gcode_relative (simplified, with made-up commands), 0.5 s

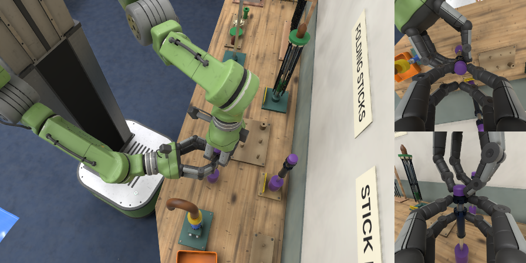R 514 -43 177, 80 60 -4, 60 -80 0, 23, tips 18 -19 146, 18 20 147, -18 15 145, -18 -15 145. L 537 -39 219, 0 1 -100, 1 100 1, 18, tips 19 17 146, 18 -17 146, -18 -10 142, -18 5 142. Base. Camera 633 -322 832, -26 43 -87, 88 48 -2

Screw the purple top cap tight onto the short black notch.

T1 G91 G1 X0.0 Y0.0 Z0.0 A0.0 B0.0 C0.0 S7.7
T2 G91 G1 X-11.2 Y-15.5 Z0.3 A0.0 B0.3 C-63.2 S2.7
